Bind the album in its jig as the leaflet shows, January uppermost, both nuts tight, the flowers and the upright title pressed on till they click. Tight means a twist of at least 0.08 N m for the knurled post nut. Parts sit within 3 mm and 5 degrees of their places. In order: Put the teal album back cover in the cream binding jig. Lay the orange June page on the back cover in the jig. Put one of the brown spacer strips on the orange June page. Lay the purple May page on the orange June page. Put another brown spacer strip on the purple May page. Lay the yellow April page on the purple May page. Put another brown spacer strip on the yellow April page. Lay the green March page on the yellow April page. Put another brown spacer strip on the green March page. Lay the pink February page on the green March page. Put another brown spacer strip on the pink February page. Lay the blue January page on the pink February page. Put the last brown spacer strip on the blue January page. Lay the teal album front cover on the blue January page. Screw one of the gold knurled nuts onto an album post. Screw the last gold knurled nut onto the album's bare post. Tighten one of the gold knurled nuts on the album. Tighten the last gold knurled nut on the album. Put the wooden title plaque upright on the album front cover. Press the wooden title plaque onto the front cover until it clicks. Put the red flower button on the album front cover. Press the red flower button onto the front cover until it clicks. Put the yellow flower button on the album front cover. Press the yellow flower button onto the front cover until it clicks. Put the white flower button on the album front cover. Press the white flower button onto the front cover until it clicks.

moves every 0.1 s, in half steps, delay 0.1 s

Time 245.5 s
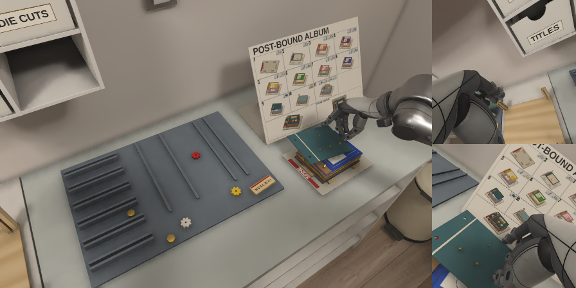C548 R592651397494600499447497585026t517539634i525607636m506555636r489556631e671610314 L404578282500600500581500441103t509510633i525388635m507387635r489387631e430553181

Rt500503500
Rt500503500
Rt500503500
Rt500503500
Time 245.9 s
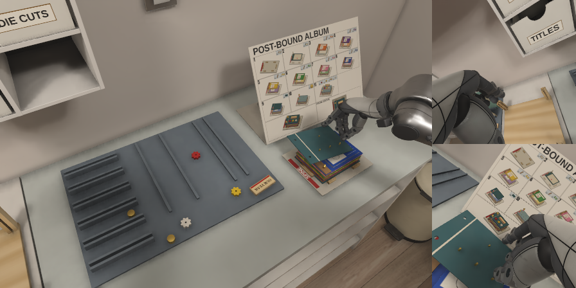C548 R592651397494600499447497585023t517542634i525608636m506555636r489556631e671610314 L404578282500600500581500441103t509510633i525388635m507387635r489387631e430553181

Rt500503500
Rt500501499i500503499m500499499r500520500
Rt500499500i500504499m500499500r500516501
Rt500501500i500501499r500495500
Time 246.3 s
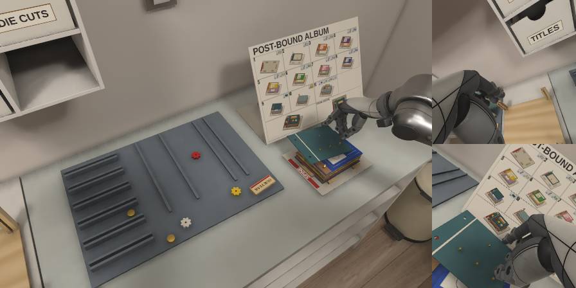C548 R592651397494600499447497585020t518545634i525607636m507555635r489567632e671610314 L404578282500600500581500441103t509510633i525388635m507387635r489387631e430553181

Ri500500499r500494499
Ri500497499r500494499
Ri500496500r500497499
Ri500495500r500495500
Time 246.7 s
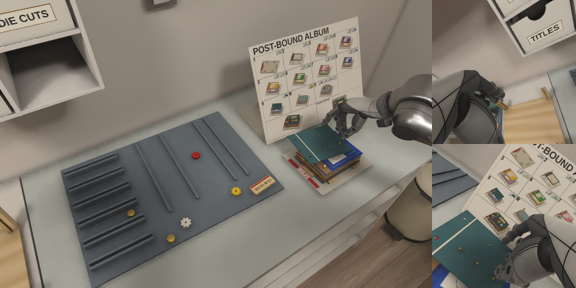C548 R592651397494600499447497585020t518545634i525606635m507555636r489562631e671610314 L404578282500600500581500441103t509510633i525388635m507387635r489387631e430553181

Ri500494500r500495500
Ri500495500r500496500
Ri500495500
Ri500495500
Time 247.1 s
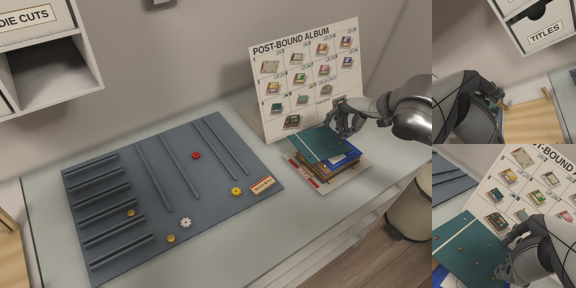C548 R592651397494600499447497585016t518545635i525599635m507555636r489556631e671610314 L404578282500600500581500441103t509510633i525388635m507387635r489387631e430553181

Rt500499500i500495500
R494498498500502502500t498486500i500473500m500511500r500516501
R482496499498504502500t497483500i500479500m500516501r500515500
R466494498498506504500t497483500i500489500m500518500r500517500
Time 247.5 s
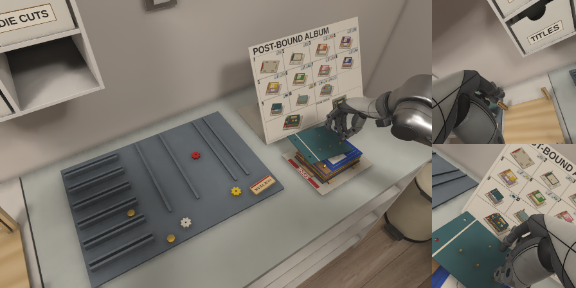C548 R591651397493600499448497586017t516537635i525580636m507561636r489564632e670611314 L404578282500600500581500441103t509510633i525388635m507387635r489387631e430553181

R454496495498510504500t498487499i500505499m500515499r500511500
R450498493498512504500t498489499i500509500m500514499r500512500
R449498491498510502500t498489500i500511500m500513500r500513500
R464500492498508502500t498489500i500511500m500512500r500513500
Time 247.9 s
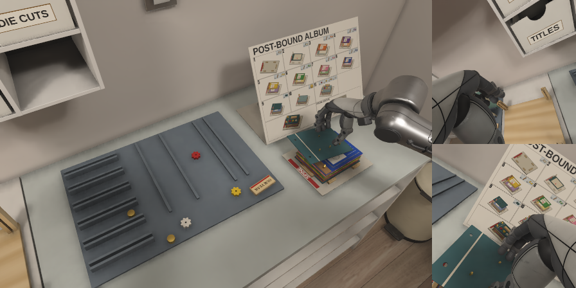C548 R580651397490599498455497589046t514520634i525582635m507582635r489581632e663617317 L404578282500600500581500441103t509510633i525388635m507387635r489387631e430553181

R480500493t498489500i500511500m500511500r500512500
R492500496500502500500t498489500i500510500m500510500r500511500
Rt498489500i500510500m500510500r500511500
Rt498490500i500510500m500510500r500511500
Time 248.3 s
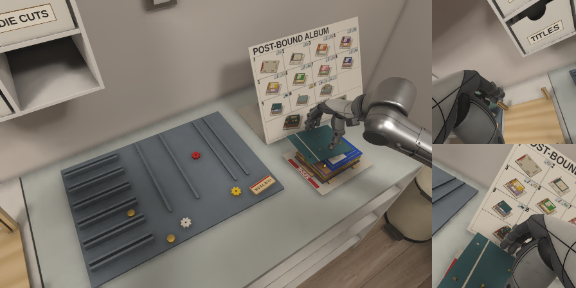C548 R576651396490599498458498591075t511506634i525596636m507596636r489597632e658621318 L404578282500600500581500441103t509510633i525388635m507387635r489387631e430553181

Rt498490500i500510500m500511500r500510499
Rt499490499i500507500m500511500r500510499
Rt499490497i500510497m500511498r500510498
Rt499490495i500511495m500510496r500511497
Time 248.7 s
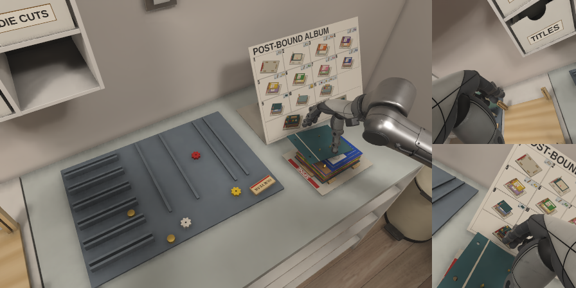C548 R576651396490599498458498591102t509492634i525609635m507611636r489611631e658621318 L404578282500600500581500441103t509510633i525388635m507387635r489387631e430553181

Rt499489494i500512494m500510494r500511495
Rm500507496
hold
hold
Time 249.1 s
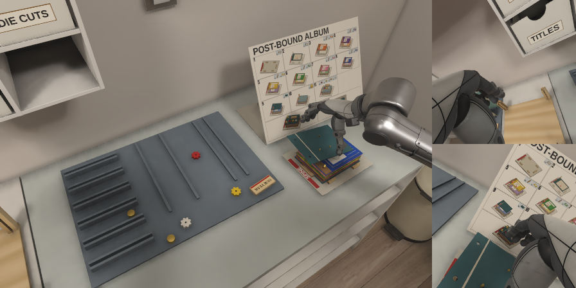C548 R576651396490599498458498591104t508480628i525622629m507622630r489623626e658621318 L404578282500600500581500441103t509510633i525388635m507387635r489387631e430553181

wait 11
R500498496
hold
hold
hold
R502500498
R502504500
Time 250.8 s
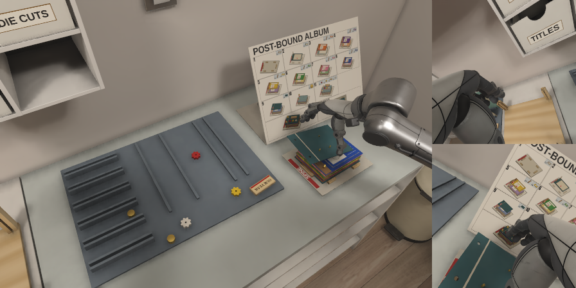C548 R576651395490599498458498591104t508480627i525622629m507622630r489624626e658622318 L404578282500600500581500441103t509510633i525388635m507387635r489387631e430553181

R502510500
R500514500
R500516498
R502518498
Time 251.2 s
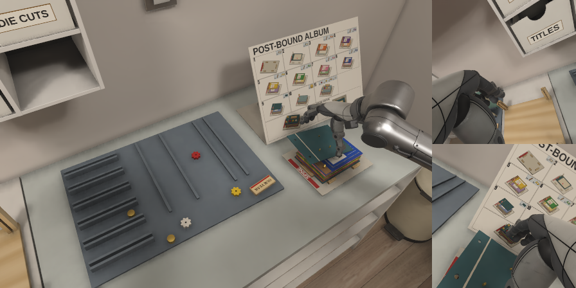C548 R576653396490599498458498591104t508480627i525622629m507622630r489624626e658622317 L404578282500600500581500441103t509510633i525388635m507387635r489387631e430553181

R502518498
R502518498
R502516500
R502512500
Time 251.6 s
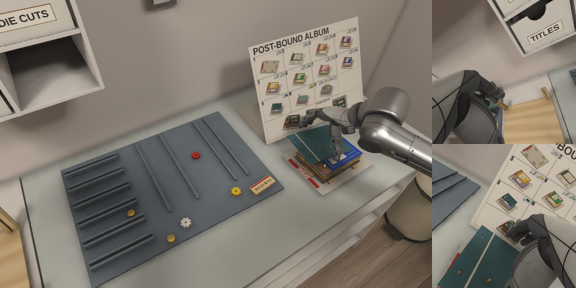C548 R576657395490599498458498591104t508480627i525622629m507622630r489624626e657623316 L404578282500600500581500441103t509510633i525388635m507387635r489387631e430553181

R500506498
R500502498
hold
hold
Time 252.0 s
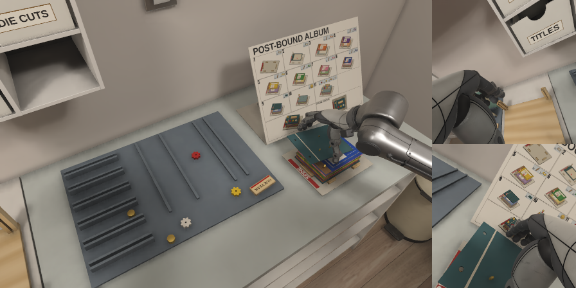C548 R576660396490599498458498591104t508480627i525622629m507622630r489624626e656624315 L404578282500600500581500441103t509510633i525388635m507387635r489387631e430553181

Rt500503502i500497502m500497502r500495503
Rt501505503i500495503m500495503r500494503
Ri500495503m500495503r500494503
Rt500499499i500495503m500495503r500494503
Ri500495503m500495503
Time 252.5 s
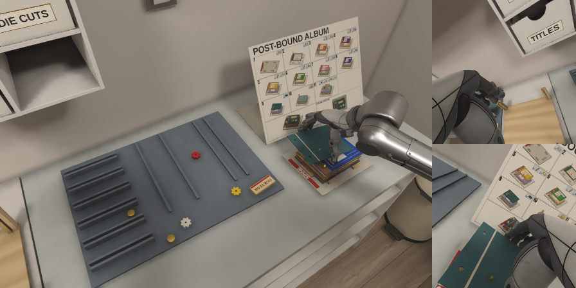C548 R576660396490599498458498591104t508483629i525617632m507617633r489617629e656624315 L404578282500600500581500441103t509510633i525388635m507387635r489387631e430553181

Rt500499499i500494503m500495502r500495502
Rt500504502i500494502m500495501r500495501
Rm500495500r500495500
Rt500500499i500501500m500499500r500501500
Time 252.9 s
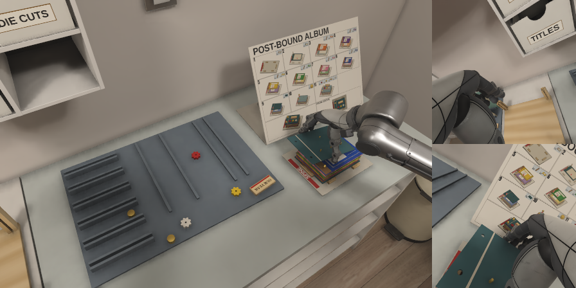C548 R576659396490599498458498591104t508482629i525612635m507612635r489612631e656624315 L404578282500600500581500441103t509510633i525388635m507387635r489387631e430553181

R502500498t500504501i500498501r500499500
Rt500509503i500495502m500497501r500497501
Rt500511504i499493502r500498501
R502498498t500511503m500496501r500498501
